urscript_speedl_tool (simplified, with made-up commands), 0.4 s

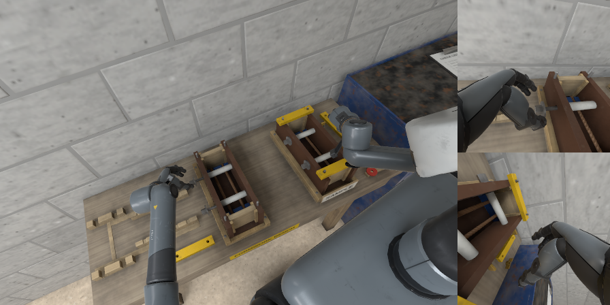R 348 735 606, 53 77 36, -44 -11 89, 65, tips 16 -4 124, 28 99 126, 6 57 106, -13 40 67. L -241 810 454, 59 76 26, 54 -13 -83, 60, tips 17 -9 123, 27 -85 124, 6 -85 124, -13 -40 66. Base. Camera 931, -8 82 57, 100 10 0

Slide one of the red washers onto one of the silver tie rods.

right: speedl(in_tool([0.000, 0.000, 0.000, 0.00, 0.00, 0.00]), a=5)
right: rq_move(67)
right: set_thumb([-0.001, -0.006, 0.000])
right: set_index([-0.001, 0.003, -0.001])
right: set_middle([0.000, -0.008, -0.030])
right: set_ring([0.000, 0.000, 0.000])
left: speedl(in_tool([0.000, 0.000, 0.000, 0.00, 0.00, 0.00]), a=5)
left: rq_move(95)
left: set_thumb([0.000, 0.000, 0.000])
left: set_index([0.000, 0.000, 0.000])
left: set_middle([0.000, 0.000, 0.000])
left: set_ring([0.000, 0.000, 0.000])
set_base([0.000, 0.000, 0.000])
